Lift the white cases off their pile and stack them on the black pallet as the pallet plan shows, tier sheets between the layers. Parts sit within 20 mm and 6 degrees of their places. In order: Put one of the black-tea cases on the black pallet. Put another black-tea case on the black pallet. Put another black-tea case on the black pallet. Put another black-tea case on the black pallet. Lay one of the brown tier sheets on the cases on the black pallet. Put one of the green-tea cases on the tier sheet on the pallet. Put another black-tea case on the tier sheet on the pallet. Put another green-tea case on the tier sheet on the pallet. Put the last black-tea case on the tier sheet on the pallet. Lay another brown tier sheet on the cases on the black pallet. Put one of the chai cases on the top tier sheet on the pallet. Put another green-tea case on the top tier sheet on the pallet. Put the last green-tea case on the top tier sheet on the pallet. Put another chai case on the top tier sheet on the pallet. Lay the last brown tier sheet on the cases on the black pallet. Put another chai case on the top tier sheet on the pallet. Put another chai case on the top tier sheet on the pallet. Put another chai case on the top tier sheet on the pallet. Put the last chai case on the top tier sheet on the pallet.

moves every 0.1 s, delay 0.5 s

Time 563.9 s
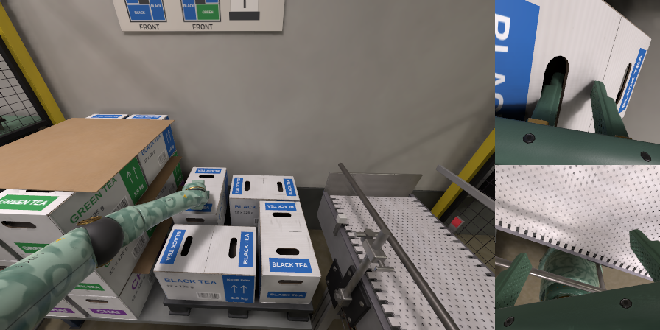C534 R618566217500600500554500416110e595497149 L449645404482566573502426567032e428582303 E517533

L500500499e504506501
L499498498e501504502
Le500505501
Le498506500
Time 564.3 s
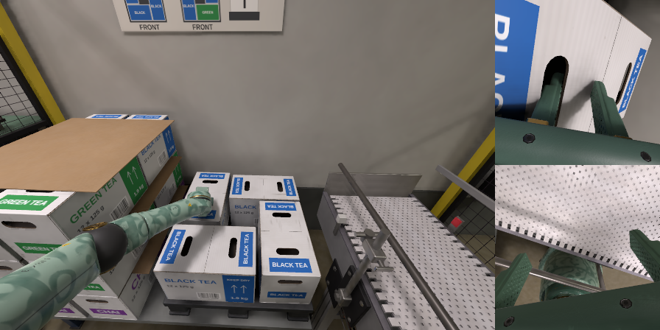C534 R618566217500600500554500416110e595497149 L453650401483566573503426567032e430585301 E517533

Le500505500
Le499504501
Le499504501
Le499503501
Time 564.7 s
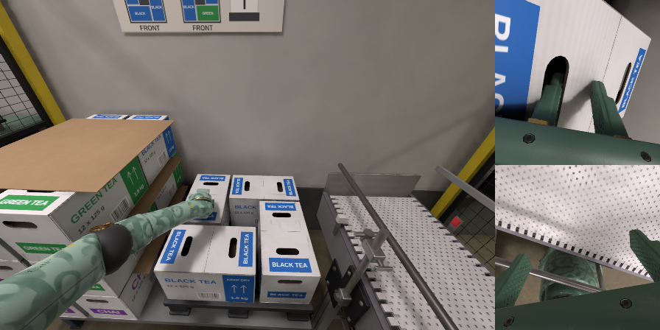C533 R618567217500600500554500416110e595498150 L453652401483566574503426567032e433586302 E517533

L499502500500500501510e499503502
L498501501498500501506e501501503
L498500501496500500500
L498501499494500500500
L498500496490500501500
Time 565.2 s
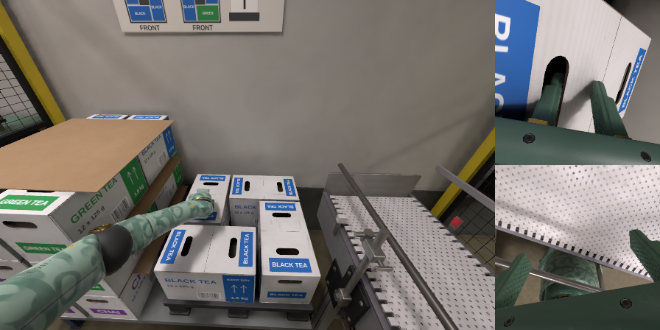C533 R618567217500600500554500416110e595498150 L453652401483566574503426567032e432586302 E517533

L500494490486499501500
L504487484485500501500
L506477480489500500500
L507470478494500500500
